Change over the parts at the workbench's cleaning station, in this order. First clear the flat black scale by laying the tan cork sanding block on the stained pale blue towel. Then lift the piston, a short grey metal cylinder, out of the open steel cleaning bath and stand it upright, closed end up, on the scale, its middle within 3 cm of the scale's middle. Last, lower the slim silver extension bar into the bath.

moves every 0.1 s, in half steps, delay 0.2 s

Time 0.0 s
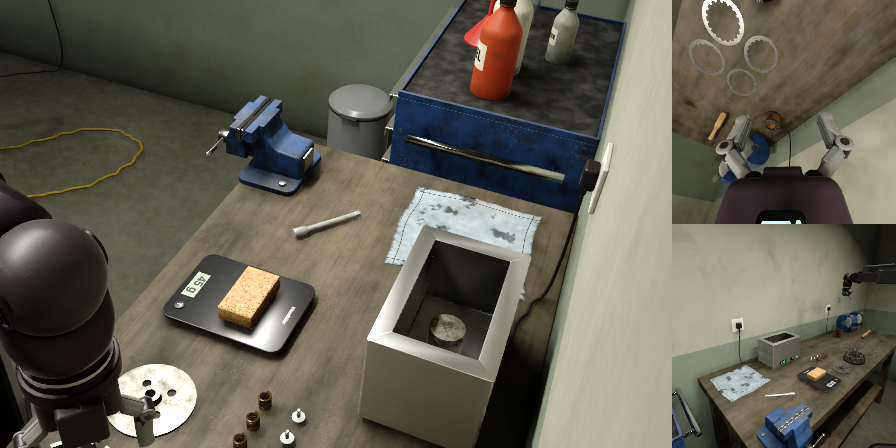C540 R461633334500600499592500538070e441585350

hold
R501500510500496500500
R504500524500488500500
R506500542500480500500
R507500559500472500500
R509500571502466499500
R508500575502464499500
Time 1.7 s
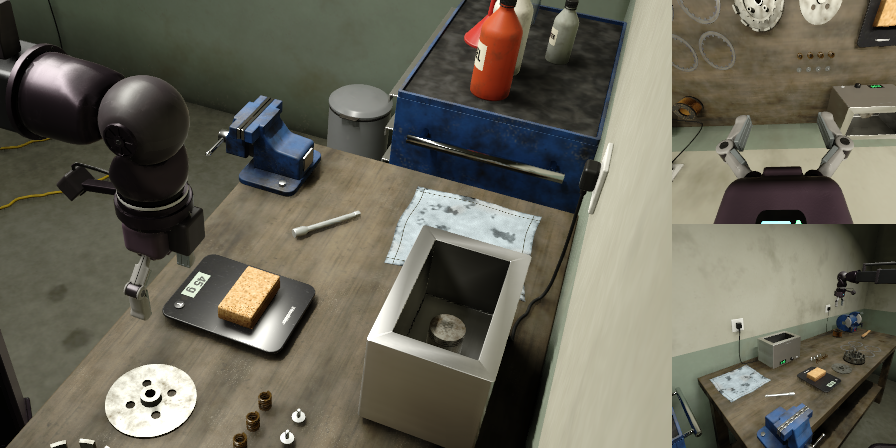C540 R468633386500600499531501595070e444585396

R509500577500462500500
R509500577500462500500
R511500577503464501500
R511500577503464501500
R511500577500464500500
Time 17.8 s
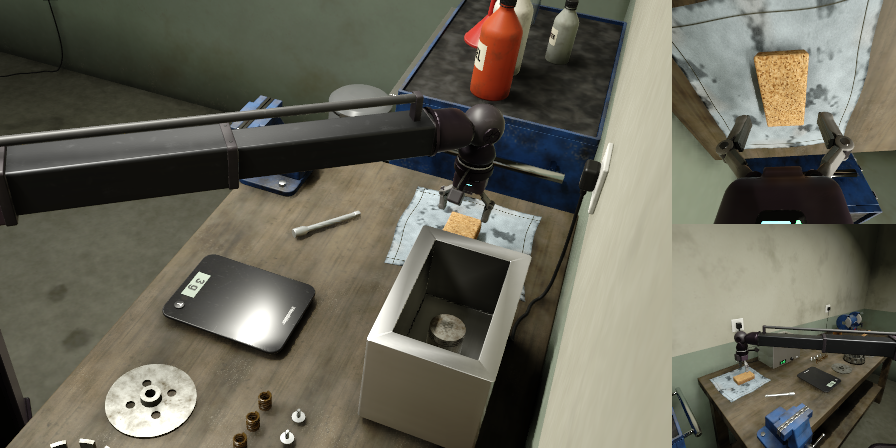C540 R576713520500600500409500542070e552662514

R499442498e499458498
R499444498e499458498
R500442500e500458500
R500444500e500458500
R500442500e500458500
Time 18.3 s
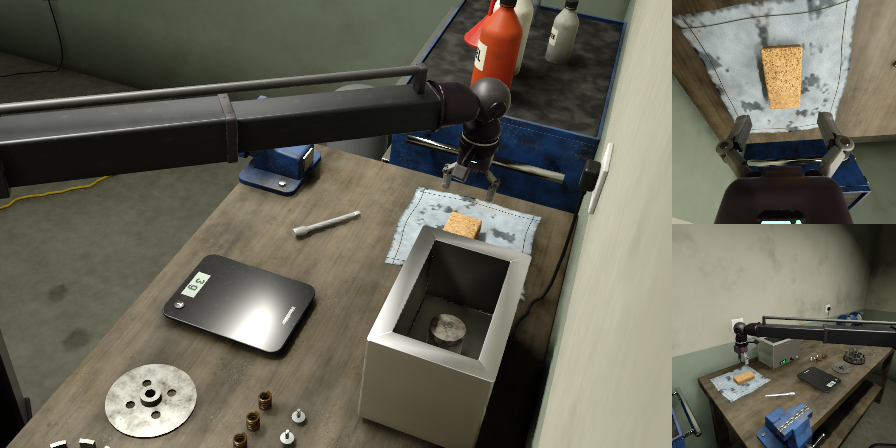C540 R576700520500600500409500542070e551650514

R500444500e500456500
R500444500e500456500
R500448500e500458500
R500458500e499458498
R500472500e499472498
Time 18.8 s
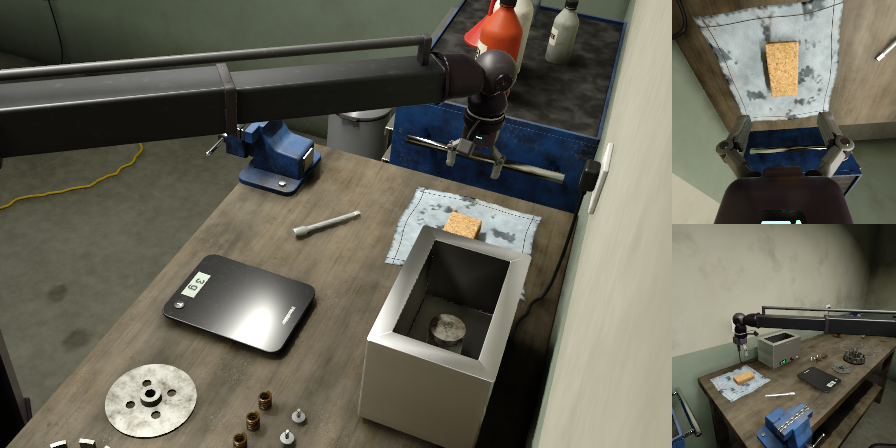C540 R576688520500600500409500542070e551637514

R502488499
R502500499
hold
hold
hold
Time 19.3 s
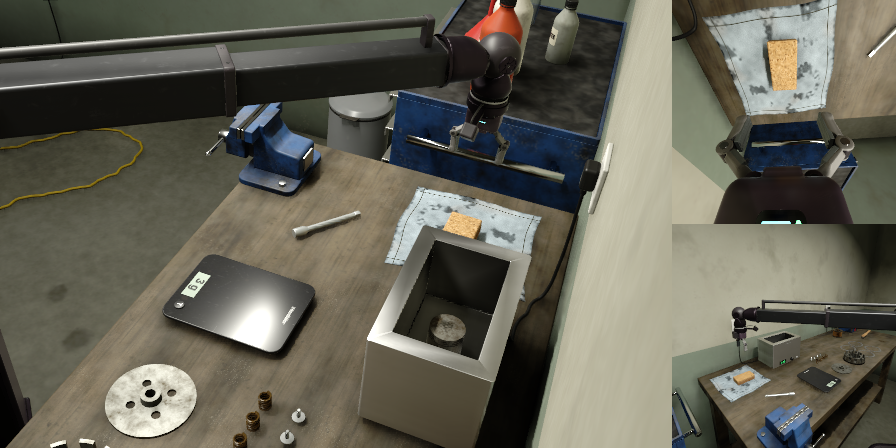C540 R576683520500600500409500542070e552634514

R496498480
R490500457
R484500434
R482500420
R478498410500498500500
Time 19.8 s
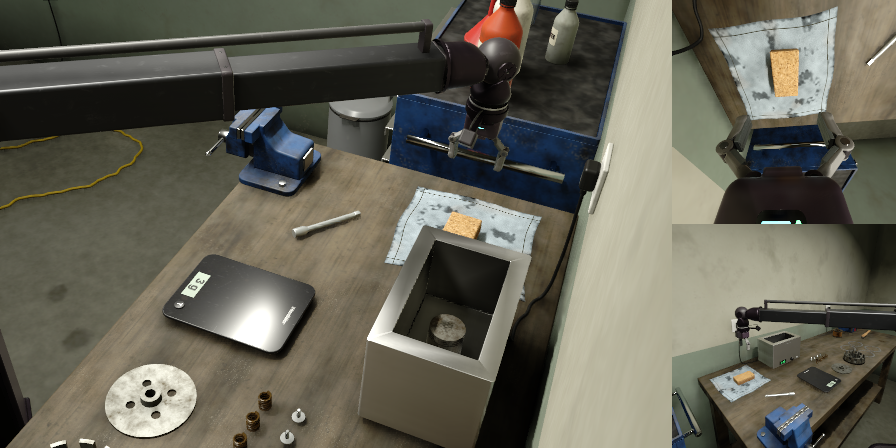C540 R574683512500600500409500542070e549634507

R478498402
R478500402
R478500402500498500500
R476500403
R476500403
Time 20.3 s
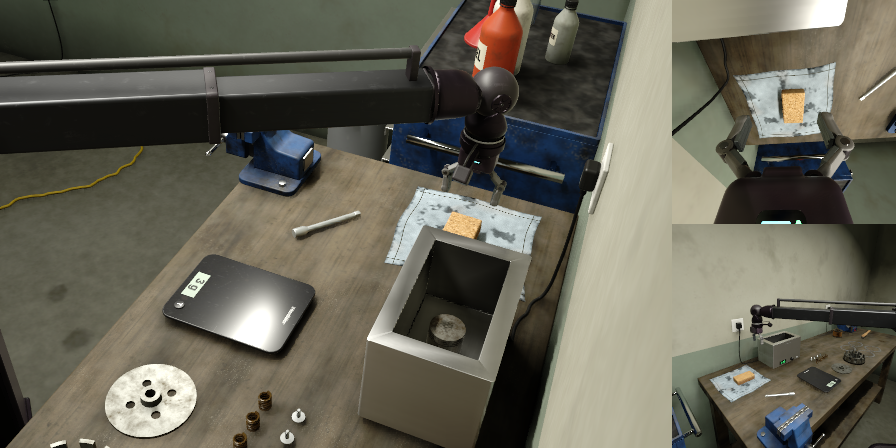C540 R568683485500600500408500540070e543634482

R477500400
R478500402500498500500
R478498402
R478498404
R480500414
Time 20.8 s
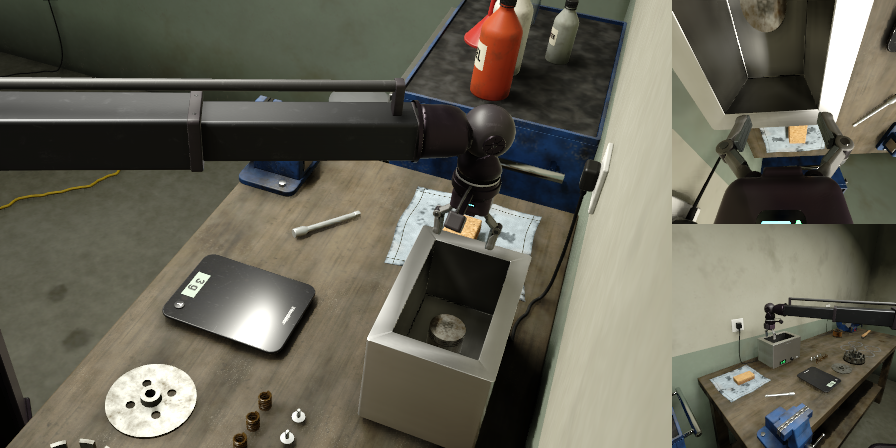C540 R561683458500600501408500539070e536634457

R482500426
R488500445
R492500465
R496500482498498501500
hold
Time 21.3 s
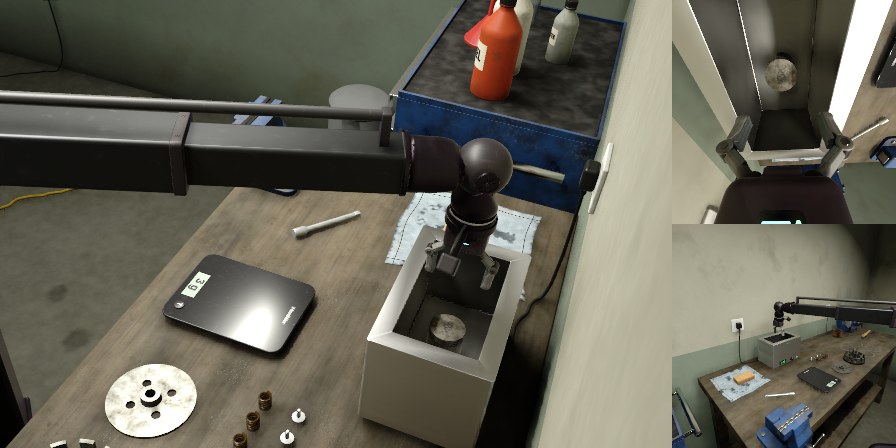C540 R557683440500600501408500539070e531634441

R501500502500500500500
hold
hold
R500508500e498508501
R500524500e498524501
R500542500e498538501
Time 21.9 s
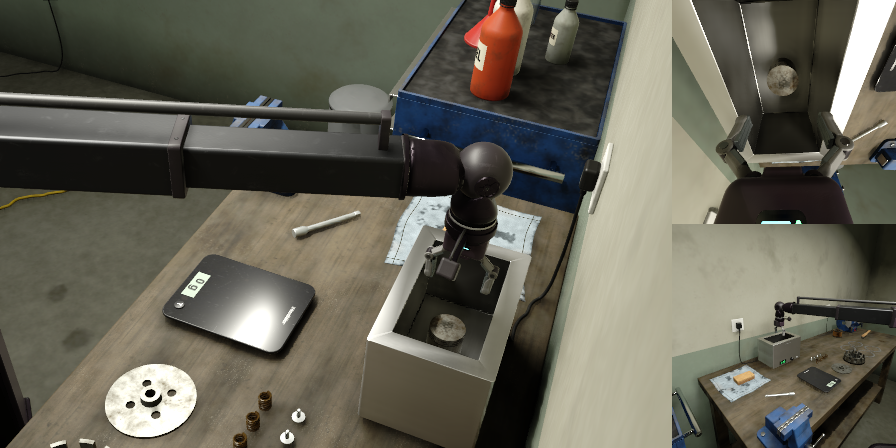C540 R557683440500600500408500539070e531634441

R500552500e498544501
R500556500e498544501
R500556500e500542500
R500556500e500542500
R500550500e498542501
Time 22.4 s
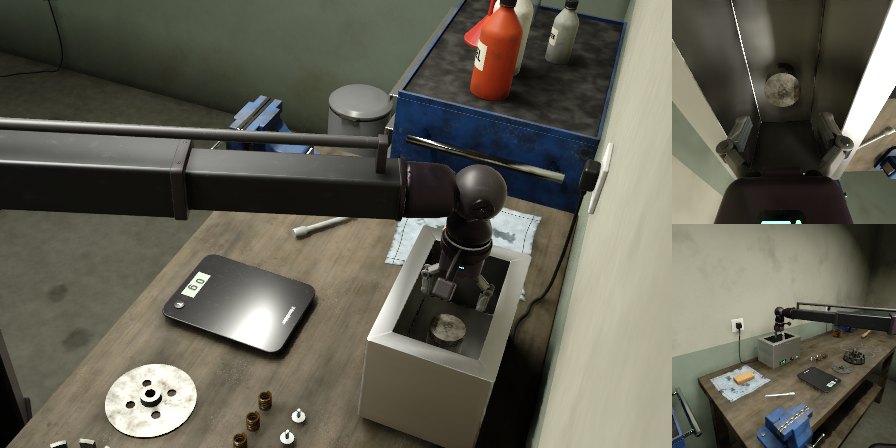C540 R557694440500600500408500539070e531646441

R500538500e500538500
hold
R499502498
hold
hold
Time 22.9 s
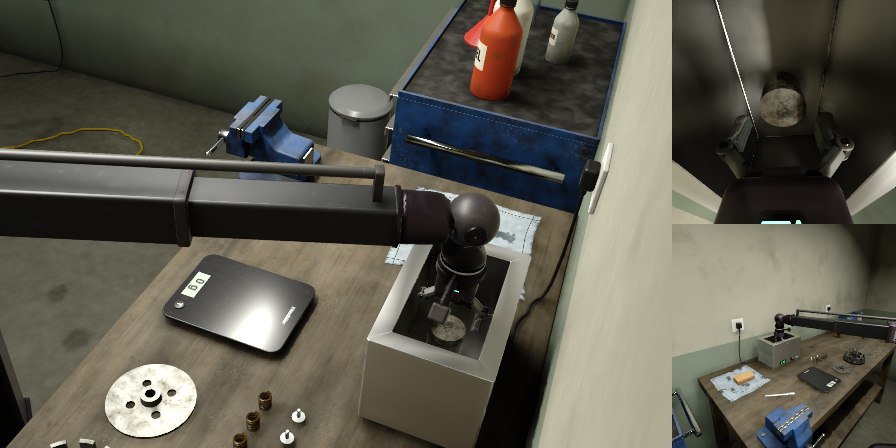C540 R557703440500600500408500539070e531654441

hold
hold
R501500497
R501500497500498500500
hold
hold
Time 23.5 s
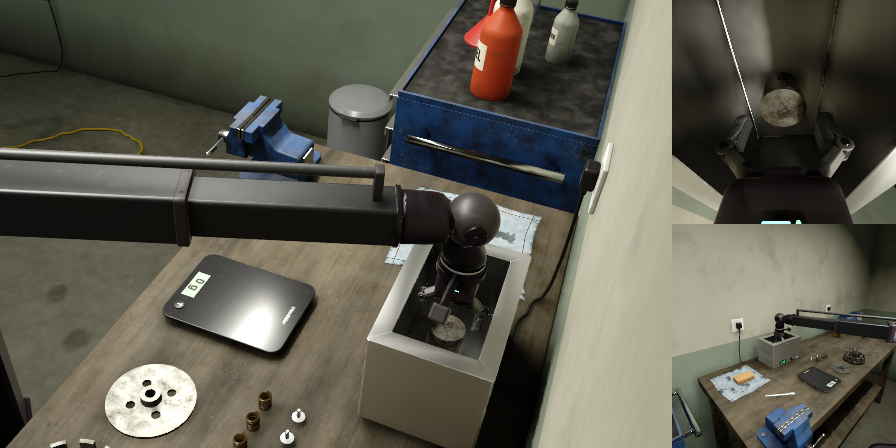C540 R557702439500600500407500538070e532654441

R500502500
R500512500e498512501
R500526500e498526501
R500536500e498536501
R500538500e500538500
R500528500e500528500
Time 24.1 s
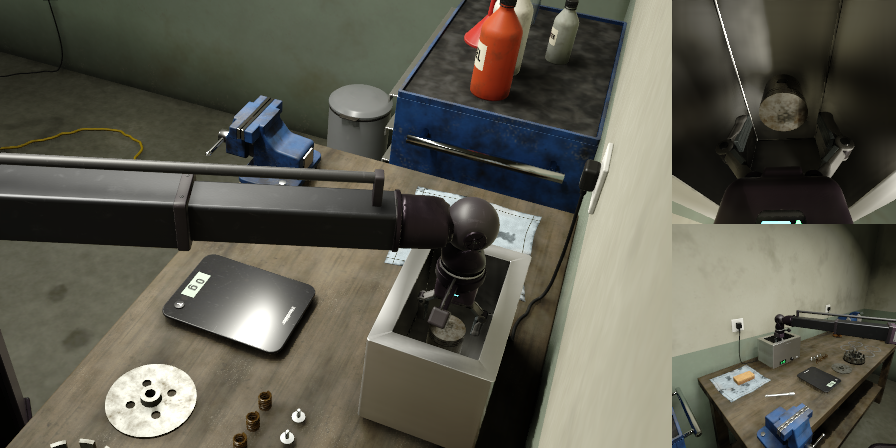C540 R557706439500600500407500538070e532659441

hold
hold
R500498500500500500475
hold
hold
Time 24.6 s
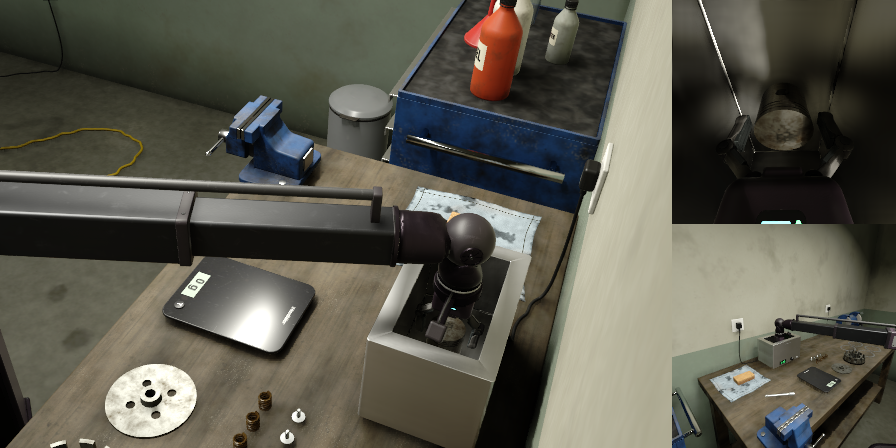C540 R557711439500600500407500538070e532662441

hold
hold
hold
R499498498
R499492498e497492499
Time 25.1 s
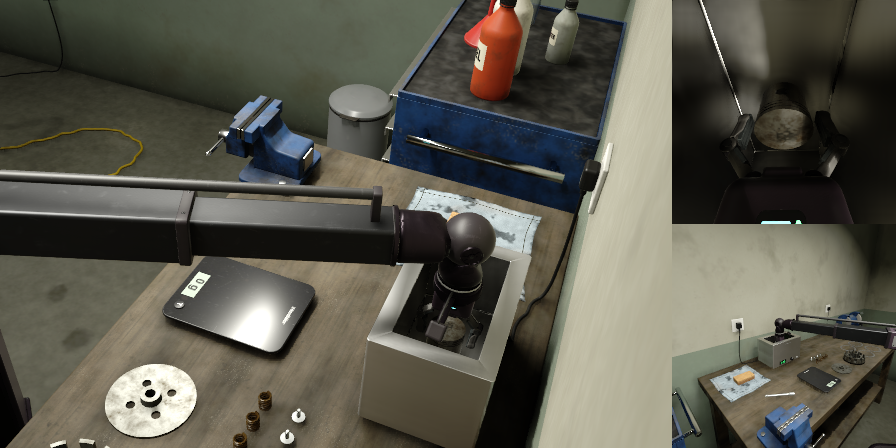C540 R557711439500600500407500538066e532662441

R500478500e498478501
R500464500e498466501
R500450500e498458501
R500442500e498456501
R500442500e498456501
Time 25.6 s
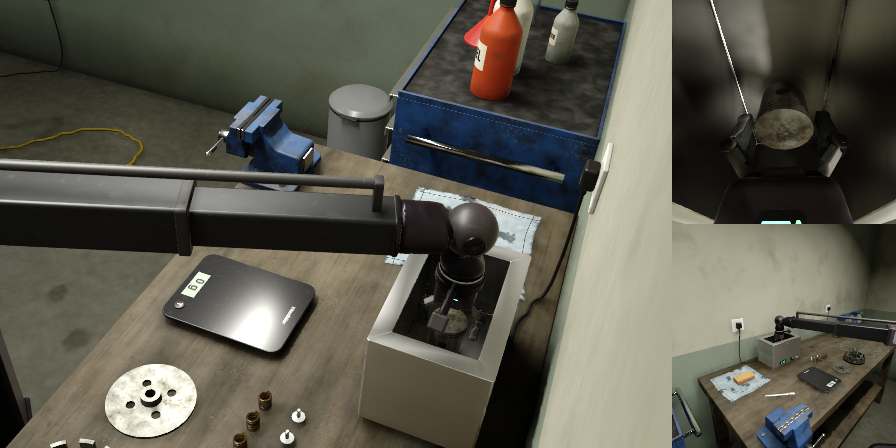C540 R557704439500600500407500538066e532655441

R500442500e498458501
R500442500e498458501
R500444500e498458501
R500444500e498458501
R499442498e497458499
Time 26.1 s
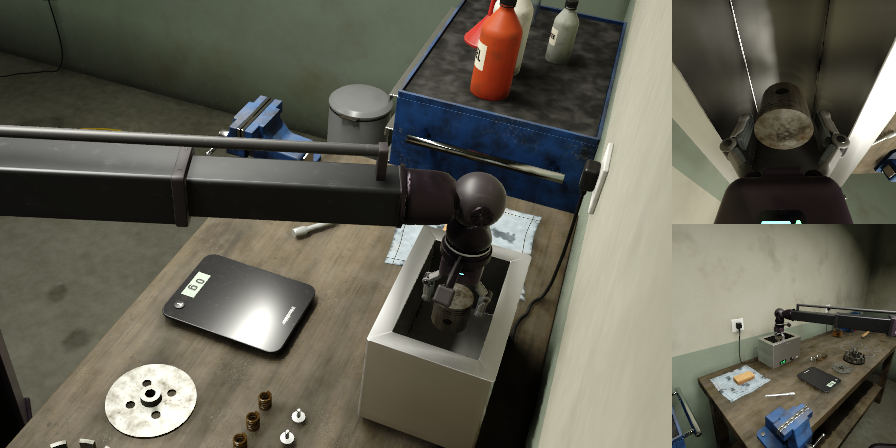C540 R557691439500600500407500538066e532643441

R499442498e497458499
R498444501e498458501
R498448501e498458501
R500456500e498458501
R500472500e500474500
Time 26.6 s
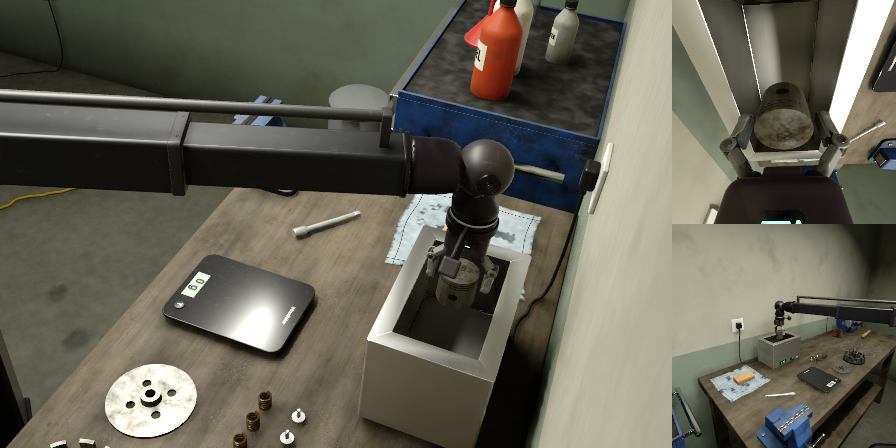C540 R557679439500600500407500538066e531630441

hold
hold
hold
hold
R481500506500504500500
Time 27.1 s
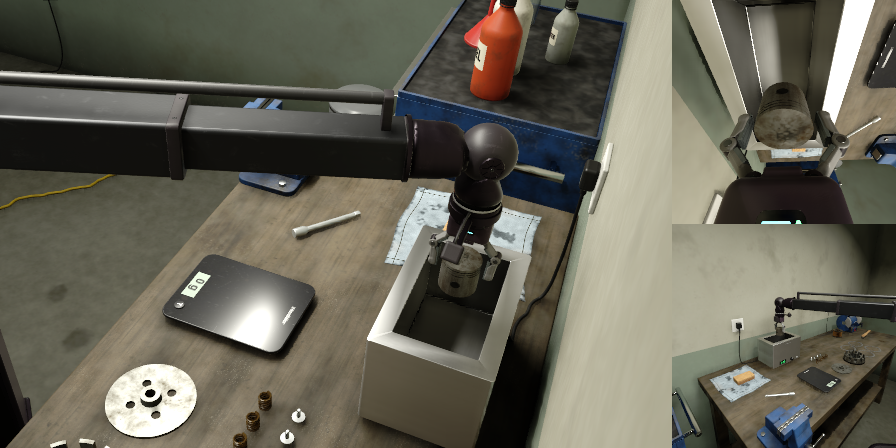C540 R557676439500600500407500538066e531627441

R459500516500506500500
R435498526499508498500
R418498532500512500500
R406498536500514500500
R403500537500512500500
